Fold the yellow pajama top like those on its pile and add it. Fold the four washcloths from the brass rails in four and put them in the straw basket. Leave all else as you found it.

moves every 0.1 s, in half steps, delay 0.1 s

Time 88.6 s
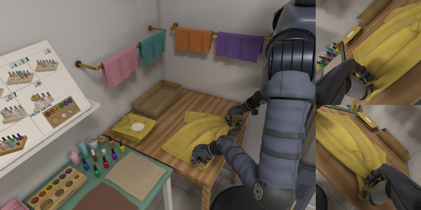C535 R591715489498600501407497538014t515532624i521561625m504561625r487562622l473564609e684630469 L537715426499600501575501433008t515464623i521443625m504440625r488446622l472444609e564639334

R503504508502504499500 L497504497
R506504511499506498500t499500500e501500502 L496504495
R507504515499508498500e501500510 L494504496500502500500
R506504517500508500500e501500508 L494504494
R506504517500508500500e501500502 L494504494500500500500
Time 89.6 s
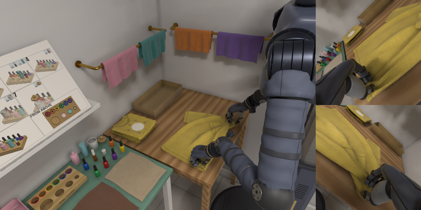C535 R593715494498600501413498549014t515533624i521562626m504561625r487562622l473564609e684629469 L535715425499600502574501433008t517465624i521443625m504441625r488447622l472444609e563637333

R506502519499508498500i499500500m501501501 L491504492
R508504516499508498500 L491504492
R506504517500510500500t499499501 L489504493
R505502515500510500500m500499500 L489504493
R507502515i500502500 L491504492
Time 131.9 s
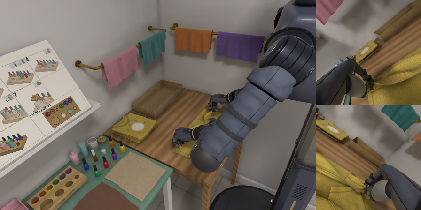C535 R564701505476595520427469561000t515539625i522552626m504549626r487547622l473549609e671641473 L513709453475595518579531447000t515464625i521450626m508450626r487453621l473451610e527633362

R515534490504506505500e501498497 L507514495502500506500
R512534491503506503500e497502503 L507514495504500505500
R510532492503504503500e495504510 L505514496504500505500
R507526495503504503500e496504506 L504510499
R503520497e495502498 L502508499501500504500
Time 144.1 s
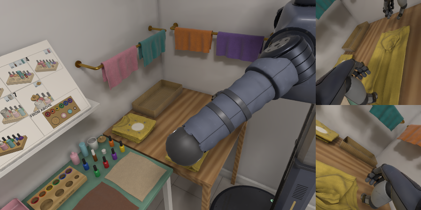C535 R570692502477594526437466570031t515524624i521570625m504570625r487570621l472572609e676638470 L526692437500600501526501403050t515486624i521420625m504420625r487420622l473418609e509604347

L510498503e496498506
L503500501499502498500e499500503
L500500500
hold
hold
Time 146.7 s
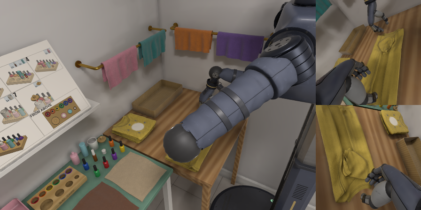C535 R562699509539592503409539486031t515524624i521570625m504570625r487570621l472572609e639650490 L529691438500600500519500402050t515486624i521420625m504420625r487420622l473418609e508603348

R475462514484446519500e471498526
R475462514485450523500e472496523
R476462511488454524500e474496521
R478464510490458523500e477496519
R480468510491464522500e479496517
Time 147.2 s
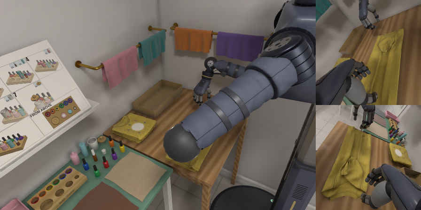C535 R554689513519598504423517439031t515524624i521570625m504570625r487570621l472572609e632650496 L529691438500600500519500402050t515486624i521420625m504420625r487420622l473418609e508603348

R483472506493470520500e482496513
R487476505494478517500e487498511
R491482504496484512500e490498508
R493488505498490507500
hold
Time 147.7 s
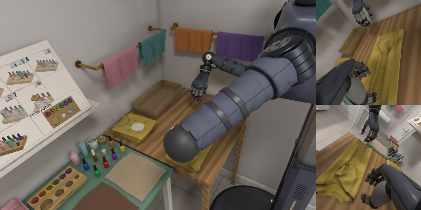C535 R550682514502600500439501420031t515524624i521570625m504570625r487570621l472572609e628649499 L529691438500600500519500402050t515486624i521420625m504420625r487420622l473418609e508603348

hold
R502500499500500500500
L501500502499502503500
R500500500 L504504511499504503500
L507510525497510503500e498518524
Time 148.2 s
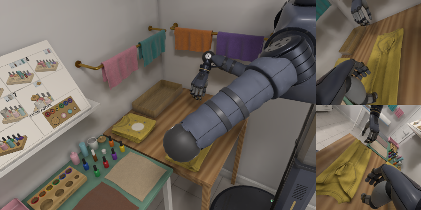C535 R549681514500600500441500419031t515524624i521570625m504570625r487570621l472572609e627649500 L529691438499600500518500402050t515486624i521420625m504420625r487420622l473418609e508603348

L514518542496516506500e500530540
R500500500 L520522559494520507500e502540557
L532522573494524507500e507548570
L543520586494530507500e513552580
L558518596496534506500e521556590
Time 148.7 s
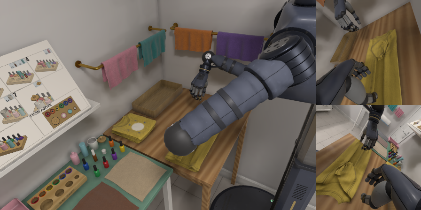C535 R549681514500600500441500419031t515524624i521570625m504570625r487570621l472572609e627649500 L534697452494600496501496400050t515486624i521420625m504420625r487420622l473418609e508612361

L569512602497536503500e532556597
L580504604498536501500e541554598
L592496602499536496500e549548597
L598488595500536494500e554544591
L597480587502534493500e556536581
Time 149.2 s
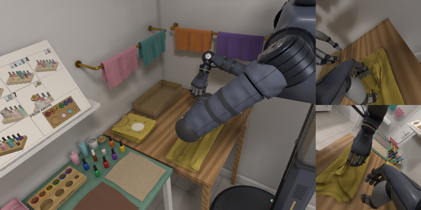C535 R549681514500600500441500419031t515524624i521570625m504570625r487570621l472572609e627649500 L552699477492600495471493404050t515486624i521420625m504420625r487420622l473418609e517626387

L590474575505530492500e554528569
L578474560505526492500e547518557
L564478544505522492500e540514545
L546482532504514494500e528508530
L525488516503508497500e515504516
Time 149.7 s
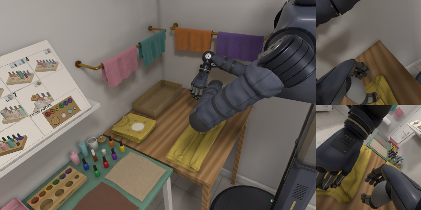C535 R549681515500600500441500419031t515524624i521570625m504570625r487570621l472572609e627649500 L575693496498600499447498415050t515486624i521420625m504420625r487420622l473418609e530632405

hold
hold
hold
hold
R500506500t500494500i500507500m500507500r500507500l500507500 L501504502t500501500i500499500m500499500r500498500l500498500
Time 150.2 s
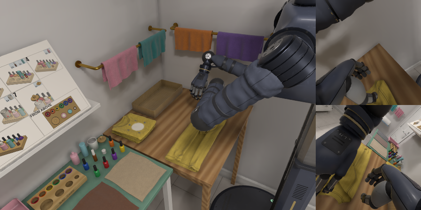C535 R549681514500600500441500419031t515524624i521570625m504570625r487570621l472572609e627649500 L578691498500600500444500417050t515486624i521420625m504420625r487420622l473418609e532633407

R500514500t500490500i500510500m500510500r500510500l500510500 L501510504
R503524501 L503516503l500499500
R503530501 L503518503
R501534502 L503522503
R501538502 L504524505
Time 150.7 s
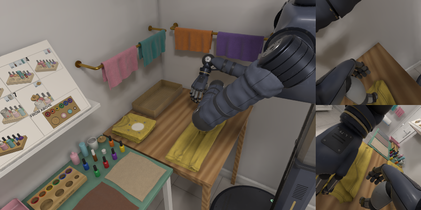C535 R549687515501600500441500419050t515514624i521579625m504579625r487579621l472581609e628649499 L578695499500600500444500417052t515487624i521419625m504419625r487418622l472417609e533634407

R503540501 L504526505
R503540501 L504526505
R501540502 L504526505
R501540502 L504524505
R501538502 L504524505
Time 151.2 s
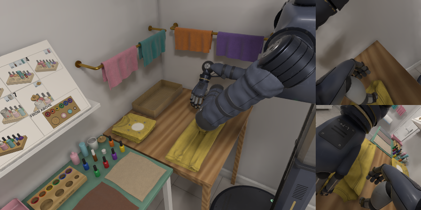C535 R550698515501600500441500419050t515514624i521579625m504579625r487579621l472582609e629649499 L579702500500600500444500417052t515487624i521419625m504419625r487418622l472417609e537635409

R501538502 L502524506
R501536502e507496512 L504522505
R503532501e508496514 L503520503
R503524503 L501516504
R501518502 L501512502
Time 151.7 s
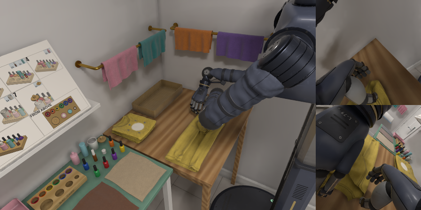C535 R550707516501600500441501419050t515514624i521579625m504579625r487579621l472582609e629648501 L580707501500600500444500417052t515487624i521419625m504419625r487418622l472417609e540636411

hold
L500502500
hold
hold
R502502499 L500502500
R500506500498500501500 L500504500498500501500
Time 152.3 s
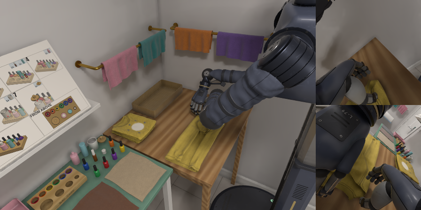C535 R550709516500600500441500419050t515514624i521579625m504579625r487579621l472582609e629648501 L580709502500600500444500417052t515487624i521419625m504419625r487418622l472417609e541636411

R500508500 L499508498
R498510501499500503500 L499510498498500501500
R500514500499500503500 L501514497
R500514500497500503500 L502514499498500501500
R500514500 L500514500
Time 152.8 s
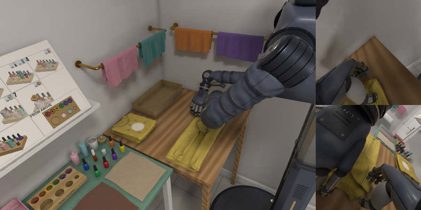C535 R550712516499600499441498419050t515514624i521579625m504579625r487579621l472582609e628648501 L580712501499600499444499417052t515487624i521419625m504419625r487418622l472417609e542636412

R500514500496500501500 L499514498497500503500
R500512500 L499514498
R501512502498500501500 L499512498
R500510500499500503500 L497510499498500501500
R500506500 L500506500
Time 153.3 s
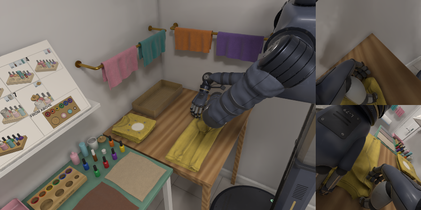C535 R550715516498600496441495419050t515514624i521580625m504580625r487579621l472582609e627648501 L580715501498600497444496417052t515487624i521419625m504419625r487418622l472417609e544637413

Lt500501500
Rm500500501
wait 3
Rt500501501
Rt500505500i500495500m500495500r500495500l500494500 Lt500495500i500505500m500505500r500505500l500505500
R500504500
Rt500505500i500495500m500495500r500495500l500494500 Lt500495500m500505500r500505500l500505500
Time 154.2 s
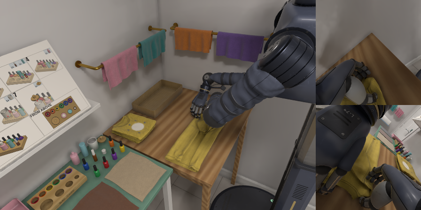C535 R550715516496600496441495419046t515516624i521577625m504577625r487577621l472578609e627648501 L580716501498600496444496417048t515486624i521421625m504422625r487421622l472420609e544637414

Rt500504500i500495500m500495500r500495500l500494500 Lt500496500i500504500m500504500r500505500l500505500
Rt500504500m500495500r500495500l500494500 Lt500496500i500504500m500504500r500505500l500505500
Rt500505500i500495500m500495500r500495500l500495500 Lt500496500i500504500m500504500r500505500l500505500
Rt500505500i500495500m500495500r500495500l500495500 Lt500495500i500504500m500504500r500505500l500505500
Rt500505500i500495500m500495500r500495500l501495500 Li500504500m500504500r500505500l500505500
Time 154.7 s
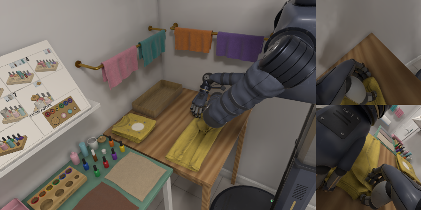C535 R550715516496600496441494419035t515521625i521571625m504570625r487569621l472569609e627648501 L580716501498600496444495417038t515482624i521428625m504429625r487429622l472428609e544637414

Rt500505500i500495500m500495500r500495500l501495500 Lt500495500i500504500m500504500r500505500l500505500
Rt500505500i500495500m500495500r500495500l500495500 Lt500495500i500504500m500504500r500505500l500505500
Rt500505500i500495500m500495500r500495500l500495500 Lt500494500i500504500m500504500r500505500l500505500
Rt500505500i500494500m500495500r500495500l500495500 Lt500494500i500504500m500504500r500505500l500505500
Rt500505500i500494500m500495500r500495500l500495500 Lt501493500i500504500m500505500r500505500l500505500
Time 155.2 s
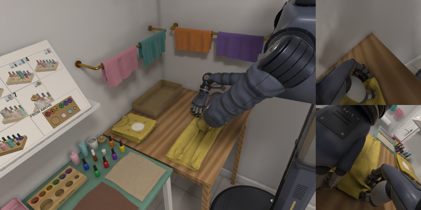C535 R549715516496600496441494419020t515528625i521565626m504563625r487561622l472561609e627648501 L580716501497600496444495417028t514478625i521434625m504435625r487437622l472436609e544637414

Rt500506500i500494500m500495500r500495500l500495500 Lt501493499i500504500m500505500r500506500l500505500
Rt500506500i500493500m500495500r500495500l500495500 Lt501493499i500504500m500505500r500506500l501505500
R503506503t500506499i500493499m500495500r500495500l500495500 Lt500493500i500505500m500505500r500506500l501505500
Rt500507500i500491499m500495500r500495500l500495500 Li500505500m500505500r500506500l500505500
Ri500492499m500494500r500495500l500495500 Lt500494500i500505500m500505500r500506500l500505500
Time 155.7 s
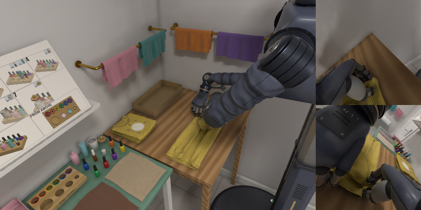C535 R549715516496600496441494419008t515535625i521558626m504557625r487553622l472553609e627648501 L580715501497600496444495417016t515472625i521439625m504442625r487445622l473443609e544636414

Rt500507500i500498499m500494500r500495500 Lt500491499i500506500m500505500r500506499l500505500
Rt500504498m500496499 Lt500496499i500506500m500505500l500505500
Rt501522492i499487495m501494496 Li500507499m500506499
Rt504537483i498478492m501490495 Li500508498m500506499r500501500
Rt506546474i497473488m501487493 Lt500496499m500503499
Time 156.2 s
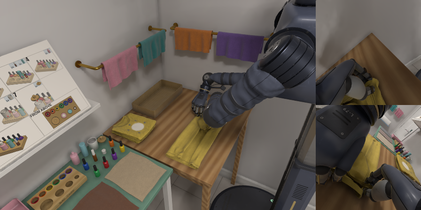C535 R549715516496600496441494419002t516537625i522554626m504554626r487547622l472549609e627648501 L580715501498600496444495417005t515469625i521448626m504450626r487453621l472451609e544636414

Ri497473487 Lt502480494i499509496m501504497
Lt504464485i498516492m501508495
Lt506455476i497521488m501511493
Rt505545473i497472486m504488494 L498504501i498521489
hold
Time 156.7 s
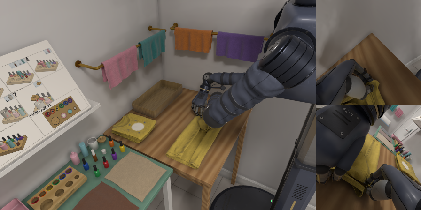C535 R549715516496600496441494419000t516539625i522554627m502551625r487547622l472549609e627648501 L580715501498600496444495417000t515465624i521450625m506450625r487453621l472451609e544637414

Lt506458477m498513493
Rt505545473i497472486 Li498522488
Li498523488
Lt506458477i498524488m501514493
hold
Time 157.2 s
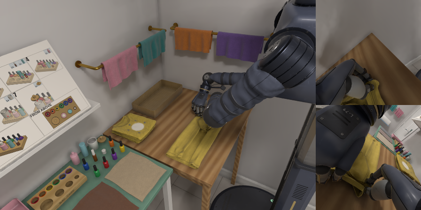C535 R550715516496600496441494419000t517539625i522554627m509552625r487547622l472549609e627648501 L580715501498600496444496417000t515464624i521449625m504450625r487453621l472451609e544637414

hold
Lt506457476i497525487
Lm502514492
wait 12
R502504499 L497502499
R501500497 L497498499
R501496497 L497492497
R501490497 L497486497
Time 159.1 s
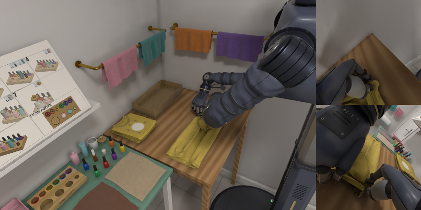C535 R550715516496600496441495419000t517539625i522554627m508552625r487547622l472549609e627648501 L580715501498600496444496417000t515465624i522450626m503451626r487453621l472451609e544637414

R500484496 L497482497
R499480496 L499480496
R499478496 L499478496
R499480496 L499480496
R500482496 L499482498
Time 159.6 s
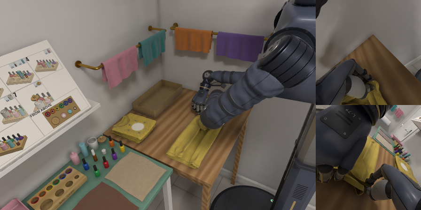C535 R550710515497600496441495419000t517539625i522554627m508552625r487547622l472549609e629648501 L579711500498600496444496417000t515465624i522450626m503451626r487453621l472451609e541636412

R499484496 L499484496
R499488498 L497486499
R499490498 L497490499
hold
hold
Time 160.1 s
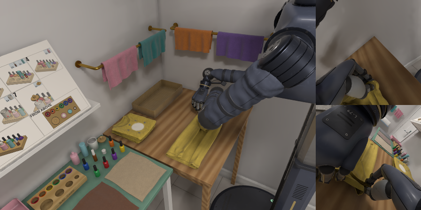C535 R549707514497600496441495419000t517539625i522554627m508552625r487547622l472549609e630649500 L579707499498600496444496417000t515465624i522450626m503451626r487453621l472451609e539636411

hold
hold
R497490497 L499490496502500499500
R493480494 L497480493504500499500
R490470491501500497500 L493470488505500496500
R489464487503500497500 L489464483507500495500
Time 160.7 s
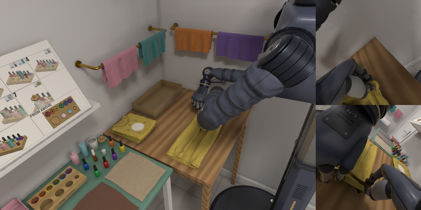C535 R549705514497600496441495419000t517539625i522554627m508552625r487547622l472549609e630649500 L579705499498600497444496417000t515465624i522450626m503451626r487453621l472451609e538635409

R485458484 L486458480509500495500
R484456480504500499500e490502491 L484456476509500495500
R483456477e487504488 L484456474509500495500
R482458475503500497500e487502494 L481458473507500495500e467488463
R480460471e492498507 L480462469505500496500e465484464
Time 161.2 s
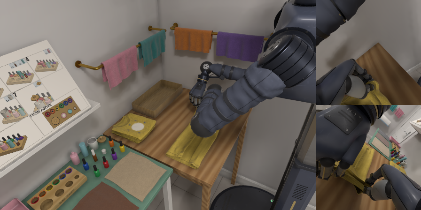C535 R545694510498600499441498419000t517539625i522554627m508552625r487547622l472549609e628649499 L575693493503600505444506417000t515464624i522450626m503451626r487453621l472451609e530635399

R480462469e493494515 L479462467503500497500e469484463
R479466467502500499500e488498509 L476466464501500497500
R477466466e482500498 L475468462503500497500
R475472462501500497500e480498503 L474472461503500497500t506457476
R473476461e483494513 L473476461503500497500
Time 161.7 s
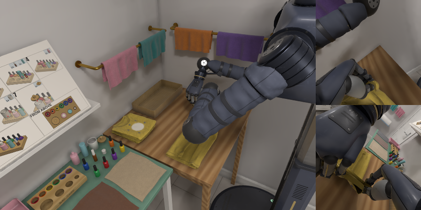C535 R540685502500600501441500419000t517539625i522554627m508552625r487547622l472549609e625648500 L570685486505600508444510418000t515464624i522450626m503451626r487453621l472451609e522631388

R473478461502500499500e481496507 L473480461
R474480461502500499500e479496506 L472480459504500499500
R472482459e478494510 L471482457
R472484459502500499500e474494505 L470484454503500497500
R471486457e472494504 L470488454
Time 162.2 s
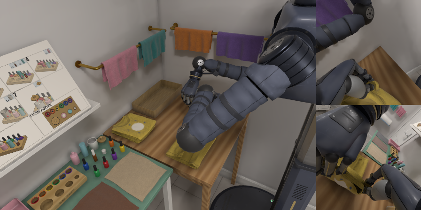C535 R533678492502600502441503419000t517539625i522554627m508552625r487547622l472549609e619647503 L563678475507599512445514418000t515464624i522450626m503451626r487453621l472451609e517626375

R470490456502500499500e471492509 L470490454503500497500
R471494457e471490513 L470494456
R471498457502500499500e471488513 L469498456503500497500t506457476
R473502457e470488511 L469504456
R471506457e469488508 L468506454504500499500
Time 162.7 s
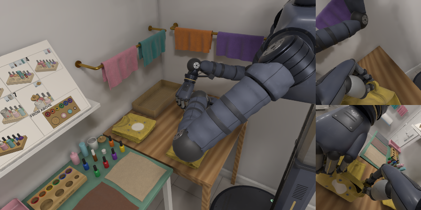C535 R525676479503600504441505419000t517539625i522554627m508552625r487547622l472549609e611645505 L554676462510598515445518418000t515464624i522450626m503451626r487453621l472451609e513620361

R470508456502500499500e466488506 L470508454503500497500
R471510457e463486505 L470512454503500497500
R472512459501502497500e465486503 L470514456
R472514459e466486500 L471514457504500499500
R474514459500500500500e468490489 L471516457503500497500
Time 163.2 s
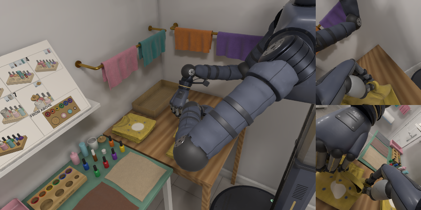C535 R517678468504600506441507419000t517539625i522554627m508552625r487547622l472549609e602641507 L546678450512598518445521419000t515464624i522450626m503451626r487453621l472451609e514614348

R476516464502500499500 L474518461503500497500
R485510478 L484510476
L495504491
hold
hold
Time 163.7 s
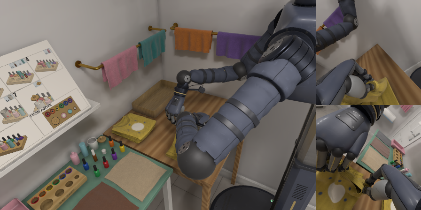C535 R512681460505600507441509420000t517539625i522554627m508552625r487547622l472549609e596640504 L540681442514597520446524420000t515464624i522450626m503451626r487453621l472451609e516611342

hold
hold
hold
hold
hold
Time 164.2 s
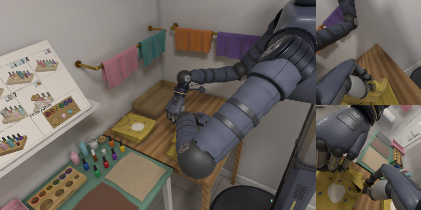C535 R512681461505600507441508420000t517539625i522554627m508552625r487547622l472549609e596640504 L540681442514597520446524420000t515464624i522450626m503451626r487453621l472451609e516611342

hold
hold
hold
hold
hold
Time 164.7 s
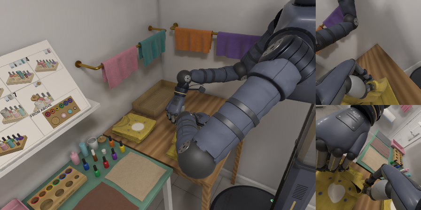C535 R512681461505600507441508420000t517539625i522554627m508552625r487547622l472549609e596640504 L540681442514597520446524420000t515464624i522450626m503451626r487453621l472451609e516611342

hold
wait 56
R504500494 L503500497
R508502488 L505502492
R515504484 L510504486
R518504478 L510504481502500499500
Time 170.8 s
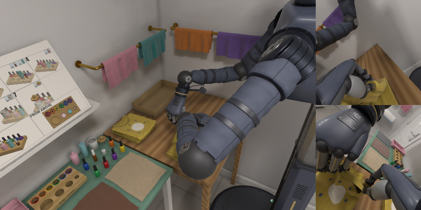C535 R513682459505600507441508420000t517539625i522554627m508552625r487547622l472549609e596640503 L541682441514597520446524420000t515464624i522450626m503451626r487453621l472451609e516611341

R517508477 L509506479
R516510475 L509510479
R513512478 L506514481
R507514480 L502514482502500499500
R502518482502500499500 L500518483
